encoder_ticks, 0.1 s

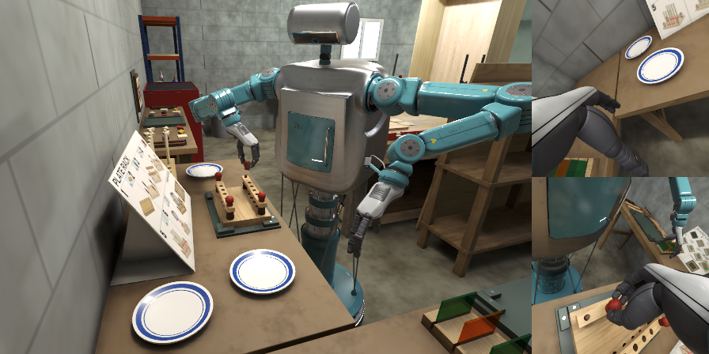R joints 67 47 -61 129 91 -80 -19, 329 -117 150, -7 -14 -99, -12 98 -13, 18, tips 16 30 124, 23 63 125, 6 63 125. L joints 34 94 -48 134 44 -48 61, 401 369 106, 0 0 -100, -100 0 0, 96, tips 15 12 123, 21 -106 124, 4 -106 125. Torso joints 287. Base. Camera 1000 613 516, -67 -63 -39, -69 72 1
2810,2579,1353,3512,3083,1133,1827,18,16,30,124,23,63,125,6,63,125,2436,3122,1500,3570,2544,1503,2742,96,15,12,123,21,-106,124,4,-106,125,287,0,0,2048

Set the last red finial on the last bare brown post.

2773,2626,1349,3534,3092,1141,1769,3,16,43,120,22,57,123,6,57,123,2436,3121,1500,3569,2545,1502,2741,96,15,12,123,21,-106,124,4,-106,125,287,0,0,2048
